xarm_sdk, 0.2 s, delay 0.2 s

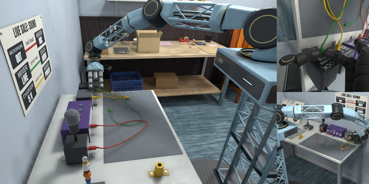R 757 -324 42, -13 64 -75, -13 74 66, 3, tips 0 -16 160, 30 95 177, 0 11 161, -30 97 176. Base. Camera 543 669 572, -4 -88 -48, -100 2 3
arm.set_servo_cartesian([756.8, -324.4, 42.0, 139.0, -0.7, -169.6])
arm.set_gripper_position(17)
arm.move_thumb(0.0, -15.9, 159.8)
arm.move_index(30.3, 94.7, 176.6)
arm.move_middle(0.0, 10.5, 160.6)
arm.move_ring(-30.3, 97.0, 175.8)
base.move(0.0, 0.0, 0.0)

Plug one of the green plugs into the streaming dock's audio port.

arm.set_servo_cartesian([768.8, -323.5, 42.0, 139.0, -0.4, -169.7])
arm.set_gripper_position(0)
arm.move_thumb(0.0, 5.1, 144.8)
arm.move_index(30.3, 94.6, 176.7)
arm.move_middle(0.0, -20.0, 138.1)
arm.move_ring(-30.3, 96.7, 175.9)
base.move(0.2, 0.0, 0.0)
